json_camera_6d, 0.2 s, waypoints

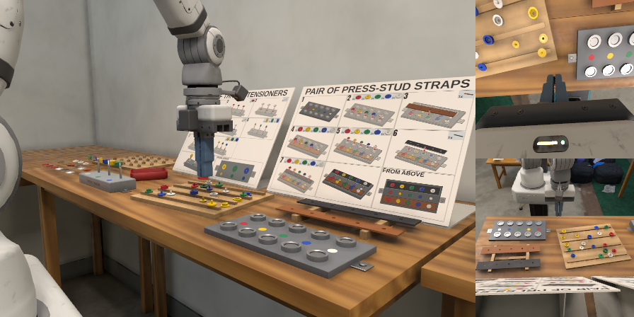R -62 22 707, 2 99 14, 68 9 -72, 3. Camera 212, -2 -99 -13
{"arm": {"position": [-0.062, 0.022, 0.707], "rotation": [0.730, -0.105, 0.675, 0.683, 0.091, -0.725], "gripper": 0.003}}

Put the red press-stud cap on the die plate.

{"arm": {"position": [-0.035, 0.029, 0.664], "rotation": [0.730, -0.104, 0.675, 0.683, 0.084, -0.726], "gripper": 0.000}}
